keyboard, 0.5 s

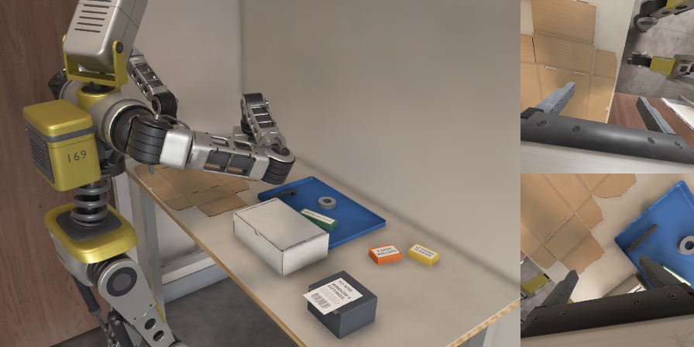R -22 704 1445, -2 98 21, 99 0 12, 110. L -282 735 1477, 0 100 0, -86 0 -51, 110. Base. Camera 865, 0 46 89, 100 -1 0

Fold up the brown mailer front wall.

R> a1 w2 L> a1 w1 B 15 2 13.8
